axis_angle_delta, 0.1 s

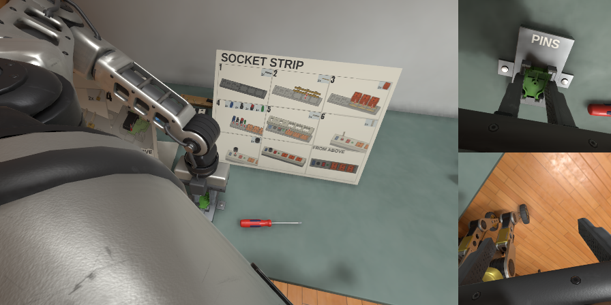R 270 -353 1140, 0 0 -100, 0 -100 0, 110. L 214 265 829, -12 -7 -99, 56 -83 -1, 28. Base. Head 46 53. Camera 92 53 1330, 42 43 -80, 72 -70 0

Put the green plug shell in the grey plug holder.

right position: 0.0 0.0 0.0
left position: 0.0 0.0 0.6; gripper: 4.0
base: 0.0 0.0 0.0
